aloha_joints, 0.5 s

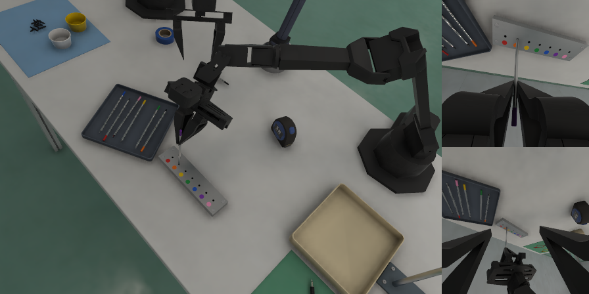R joints 63 2 106 -17 40 28, 307 -72 170, 41 40 -82, -70 71 -1, 66. L joints 55 38 60 -36 64 70, 493 46 124, 63 4 -78, -6 100 0, 3. Camera 785 295 713, -48 -25 -84, -63 77 14
[0.955, 0.666, 1.053, -0.637, 1.113, 1.214, 0.05, 1.097, 0.032, 1.843, -0.292, 0.698, 0.482, 1.00]

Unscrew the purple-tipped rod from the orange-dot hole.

[0.977, 0.740, 0.932, -0.678, 1.253, 1.317, 0.28, 1.097, 0.032, 1.844, -0.292, 0.698, 0.482, 1.00]
